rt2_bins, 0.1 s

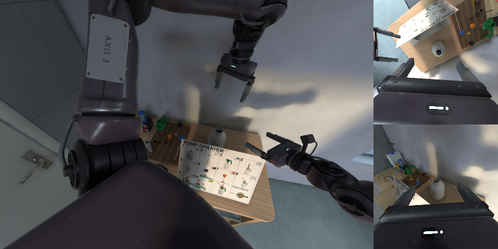R 539 80 368, 25 89 -38, 96 -27 0, 110. L 519 265 524, 0 0 -100, 0 100 0, 110. Base. Head 48 48. Camera 110 59 807, 44 50 -75, 75 -67 0

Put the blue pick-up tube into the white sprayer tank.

0 128 128 128 128 128 128 0 127 130 125 128 128 125 0 128 128 128 128 128
